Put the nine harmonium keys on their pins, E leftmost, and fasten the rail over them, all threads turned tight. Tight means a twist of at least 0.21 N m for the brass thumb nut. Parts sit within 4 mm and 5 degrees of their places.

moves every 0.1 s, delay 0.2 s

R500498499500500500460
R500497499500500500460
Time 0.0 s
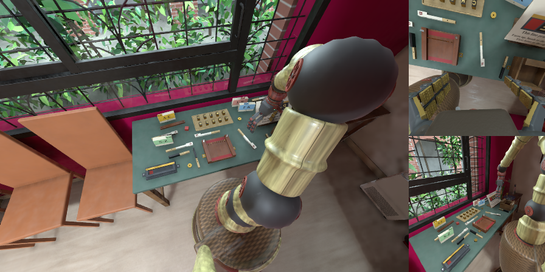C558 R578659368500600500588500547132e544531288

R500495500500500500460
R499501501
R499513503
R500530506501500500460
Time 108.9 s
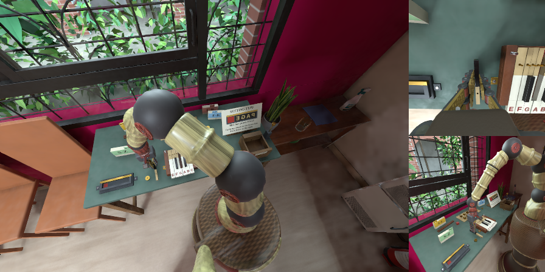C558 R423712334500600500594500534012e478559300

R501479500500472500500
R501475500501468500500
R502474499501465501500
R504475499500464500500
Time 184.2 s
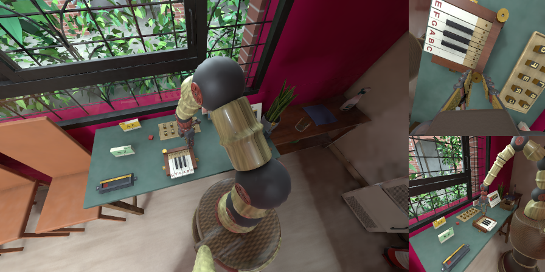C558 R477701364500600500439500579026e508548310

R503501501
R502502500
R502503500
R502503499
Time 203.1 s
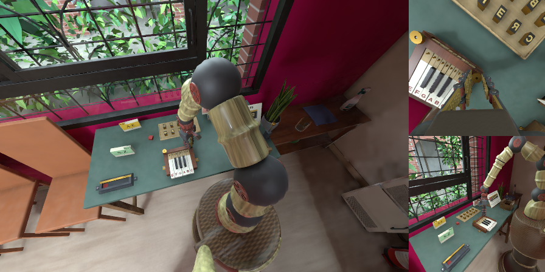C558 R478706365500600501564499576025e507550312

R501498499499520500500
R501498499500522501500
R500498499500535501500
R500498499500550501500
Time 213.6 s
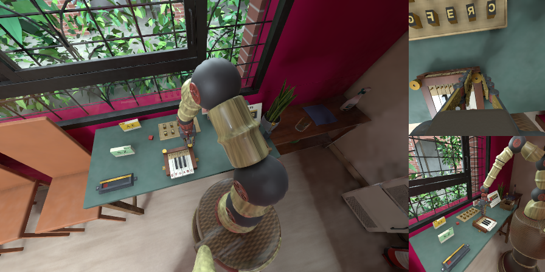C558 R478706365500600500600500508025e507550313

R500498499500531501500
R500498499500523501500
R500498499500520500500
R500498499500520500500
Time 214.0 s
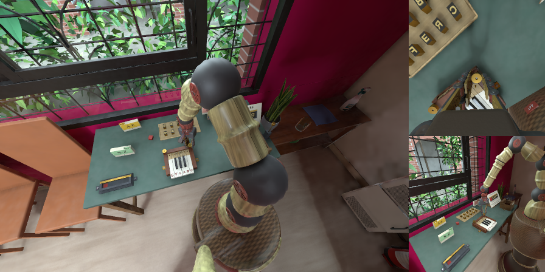C558 R478706365500600500591500459025e507550313

R500498499500523501500
R500498499500536501500
R500498499500550501500
R500498499500558500500
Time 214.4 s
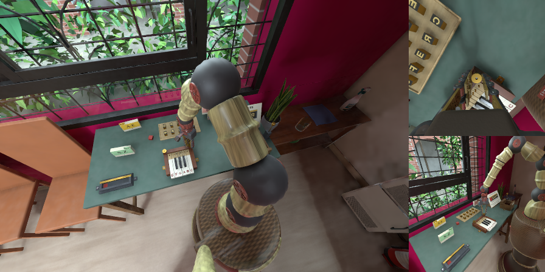C558 R478706365500600500576500435025e507550313

R500498500500558500500
R501498500501545500500
R501498500501531501500
R501498500501522501500
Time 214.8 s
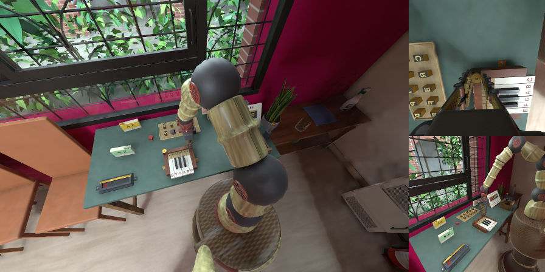C558 R478706365501600500504500400025e507550313

R501498500500520500500
R501498500500519500500
R501498500500522500500
R501498500500535501500
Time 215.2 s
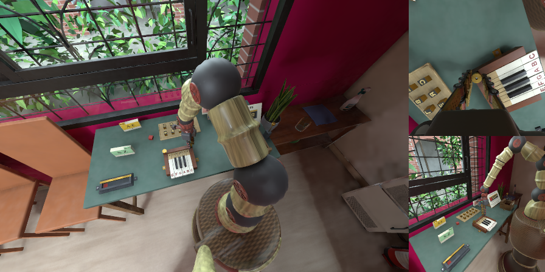C558 R478706365501600500473500404025e507550313

R501498500500546501510
R501498500500536500508
hold
R501498500500497500500
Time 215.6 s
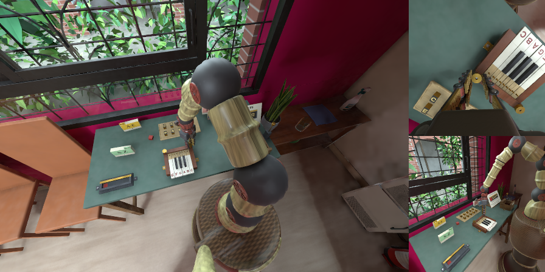C558 R478706365500600500436500423025e507550313

R501498500501483500500
R501499500501466500500
R501499500500451500500
R501499500500443500500
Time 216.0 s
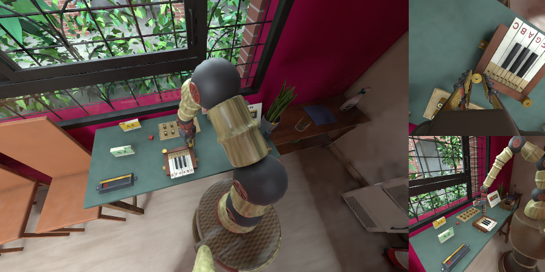C558 R478706365500600500432500427025e507550313

R501499500500441500500
R502498499500442500500
R502498499500442500500
R502498499500442500500
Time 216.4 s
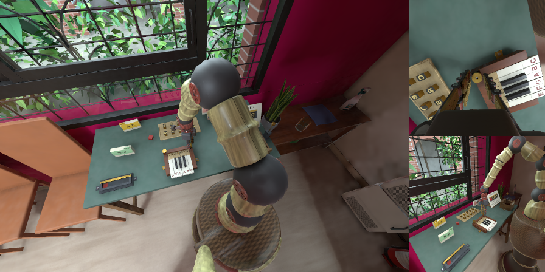C558 R478706365500600500508500400034e507550313

R502499499500441500500
R501499499500442500500
R501499499500442500500
R501498500500442499500
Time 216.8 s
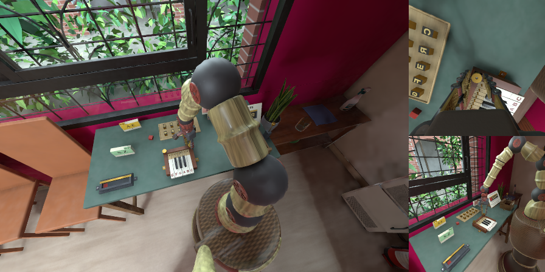C558 R478706365500600500578500437034e507550313

R502498500500441499500
R501498500500441500500
R501499499500442500500
R501499499500442500500
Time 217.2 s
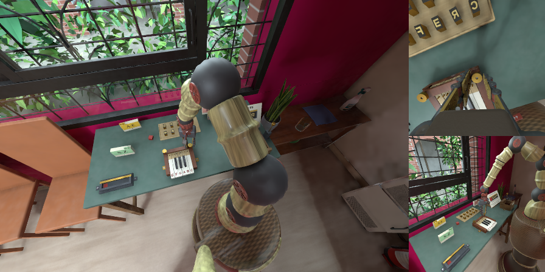C558 R478706365501600500599499512034e507550313

R501499499500442500500
R502499500500442500500
R502498500500442500500
R501498500500441500500
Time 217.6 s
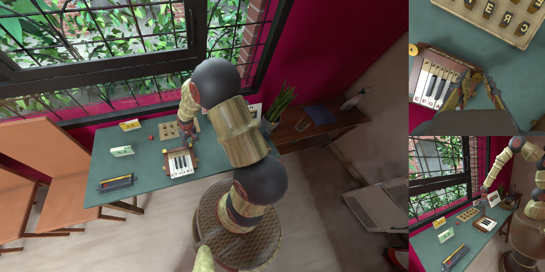C558 R478706365500600500560500580034e507550313

R501498500500441500500
R501499499500442500500
R501499499500446500500
R501499499501464500500
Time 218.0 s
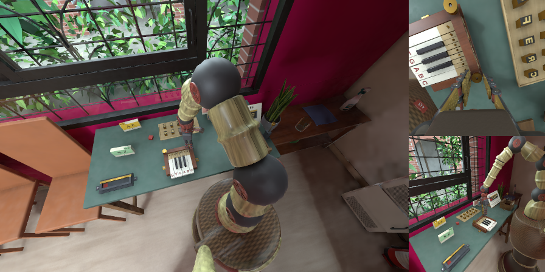C558 R478706365500600500483500599034e507550313

hold
R502498499500497500500
R501498500500500500484
hold
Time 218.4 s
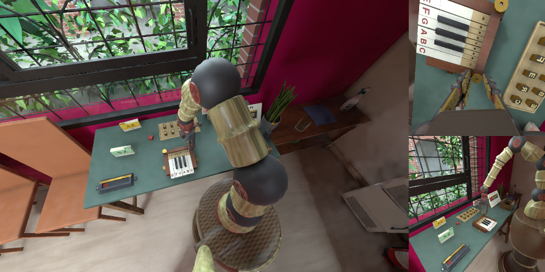C558 R478706365500600500445500583034e507550313

hold
hold
hold
hold
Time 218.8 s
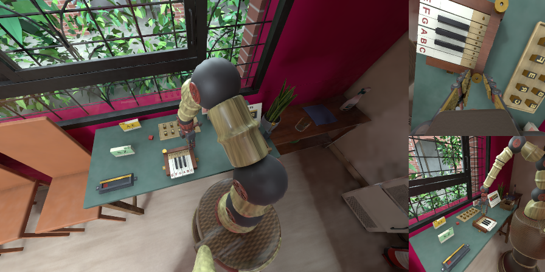C558 R478706365500600500444500583030e507550313

hold
hold
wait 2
R502498500500522500500
R502498500500544500500
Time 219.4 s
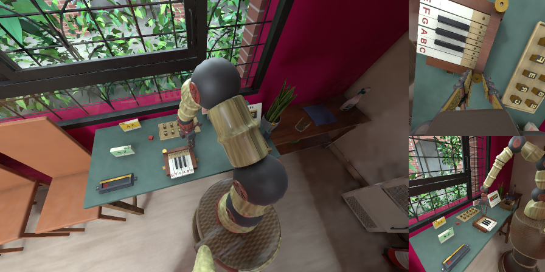C558 R478706365500600500444500583026e507550313

R502498499500556500500
R502498499500556500500
R502498499500556501500
R502498499500557501500
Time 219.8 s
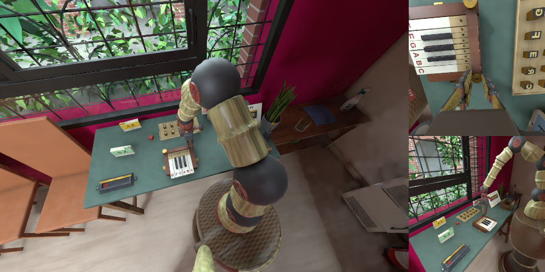C558 R478706365500600500489500599026e507550313

R502498499500557500500
R502498499500557500500
R502498499500557500500
R502498499500557501500
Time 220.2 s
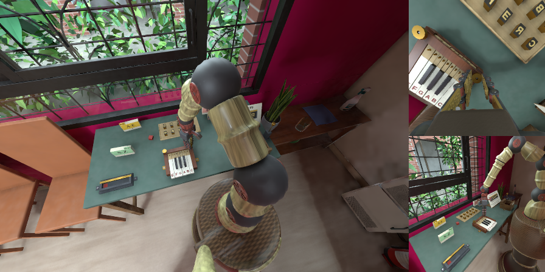C558 R478706365500600500569500572026e507550313

R501498499500556501500
R501498499500556501500
R501498499500557500500
R501498499500555501500
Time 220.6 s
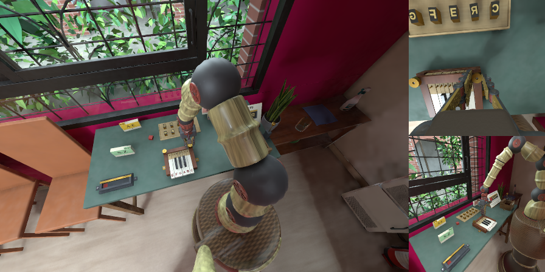C558 R478706365500600501600500502026e507550313

R501498499500545501500
R501498499500534501500
R501498499500528500500
R501498499500526500500
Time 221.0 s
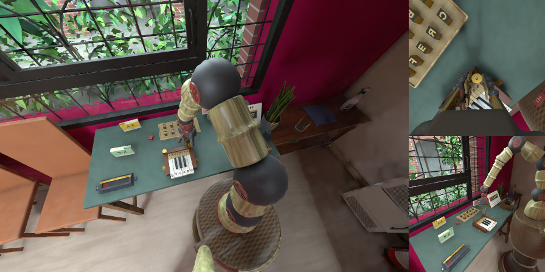C558 R478706365500600500582500443026e507550313

R501498499500526501500
R501498499500526501500
R501498499500526500500
R501498499500526500500
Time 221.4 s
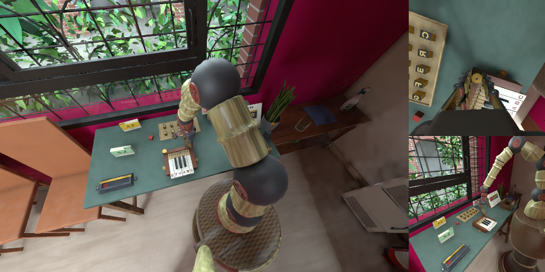C558 R478706365500600500551500414026e507550313

R501498499500526500500
R501498499500525501500
R501498499500496500500
hold
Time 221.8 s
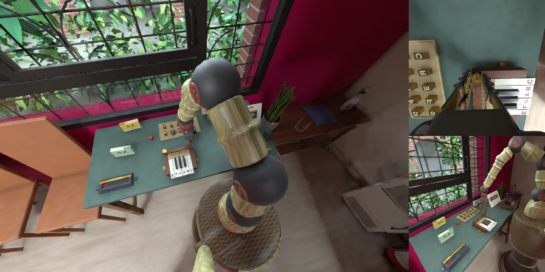C558 R478706365501600500522500402026e507550313

hold
hold
hold
R501499499500505500500
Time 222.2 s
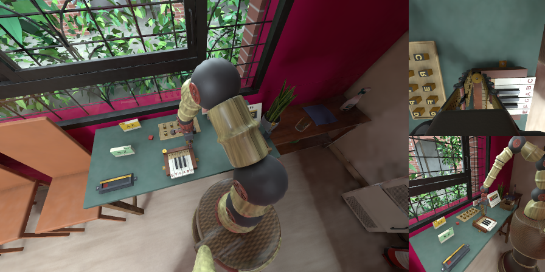C558 R478706365501600500525500403026e507550313

R501499499500512500500
R501499500500516500500
R501499500500517501500
R501499500500511501500
hold
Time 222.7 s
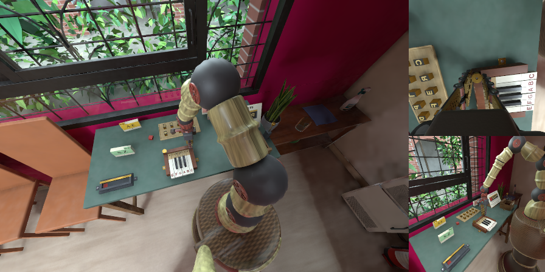C558 R478706365501600500510500401026e507551313

R502498500500502500500
R501498500
hold
hold
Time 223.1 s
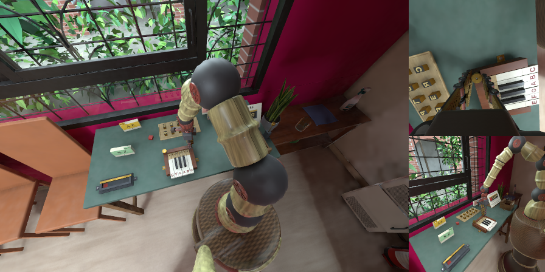C558 R478706365500600500503500400026e507551313

R501498500500506500490
R501498500500513500500
R501498500501516500500
R501498500501516500500
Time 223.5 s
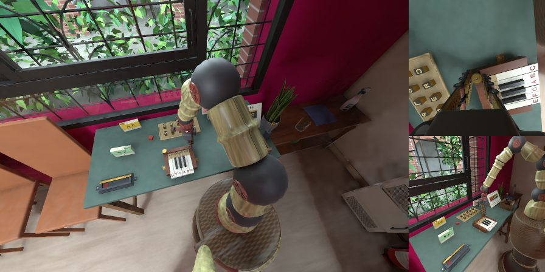C558 R478706365501600500498500400026e507551313

R501498500501511501500
R501498500500505501500
hold
hold
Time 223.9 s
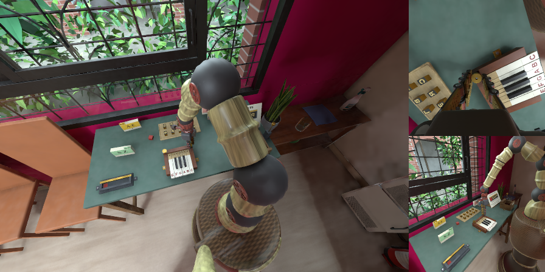C558 R478706365500600500480500402026e507551313

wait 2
R501498500500507500500
R501498500500513500500
R502498500500516500500
R502498500500516500500
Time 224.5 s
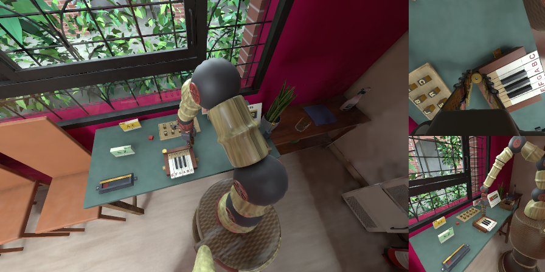C558 R478706365500600500477500403026e507551313

R502498500501511500500
hold
hold
hold
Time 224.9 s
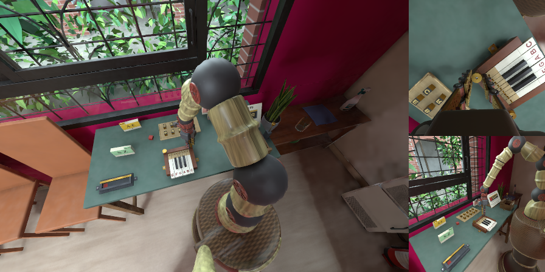C558 R478706365500600500459500409026e508551313

R502499500500506500500
R502499500500513500500
R502499500500517500500
R503499499500516500500
